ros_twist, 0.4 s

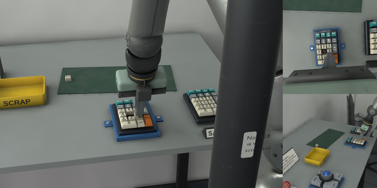R 479 162 54, 27 0 -96, 1 -100 0, 0. Camera -424 318 647, 84 -15 -51, -18 -98 0

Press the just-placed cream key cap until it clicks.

twist: {linear: {x: 0.000, y: 0.001, z: -0.014}, angular: {x: 0.00, y: 0.00, z: 0.00}}
gripper: {position: 0.000}
